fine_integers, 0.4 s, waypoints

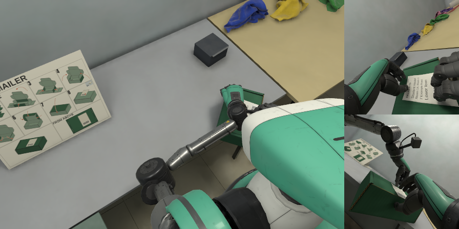R 325 -264 875, 69 36 -63, 56 28 78, 41, tips 15 18 124, 21 74 125, 4 74 125, -13 75 122, -27 76 109. L 439 -224 894, 31 -26 -91, -82 40 -40, 16, tips 14 -27 126, 21 -58 126, 4 -58 125, -12 -58 122, -28 -61 109. Base. Camera 14 300 1777, 45 -26 -85, -47 -88 2
32480,-26391,87527,13053,21282,10214,4088,1466,1795,12425,2088,7387,12548,395,7379,12519,-1289,7451,12163,-2735,7648,10932,43927,-22442,89437,-15338,25154,-5943,1597,1412,-2689,12610,2133,-5783,12567,381,-5787,12493,-1248,-5774,12167,-2792,-6056,10929,0,0,0

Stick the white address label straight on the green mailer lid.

35010,-24604,87463,13039,21265,10232,3750,1516,2157,12430,2085,7393,12546,400,7418,12515,-1293,7456,12159,-2734,7672,10927,46372,-20505,89340,-15346,25146,-5860,1776,1142,-2576,12634,2131,-5792,12567,383,-5795,12491,-1251,-5798,12173,-2790,-6062,10928,23,2,2
